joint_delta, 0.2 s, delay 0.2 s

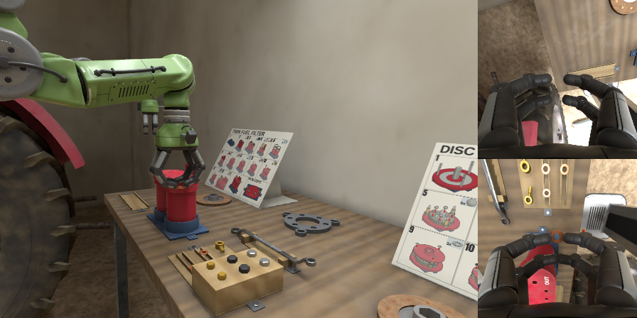R joints -14 -35 81 55 135 126 -33, 429 -112 949, 0 0 -100, -100 -4 0, 15, tips 18 -15 131, 18 16 131, -18 6 131, -18 -6 131. L joints 30 15 62 29 50 -134 96, 529 458 1032, 0 0 -100, -24 -97 0, 15, tips 19 15 131, 18 -16 131, -18 -15 131, -18 16 131. Torso joints 819. Base. Camera 195 -734 1109, 54 83 -14, 84 -54 2

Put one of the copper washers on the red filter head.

R378646474404474542557485t500504498i500493496m500495497r500505497 L500498497503498504497501t500500500i500500500m500501500r500500500 T503 B500500500
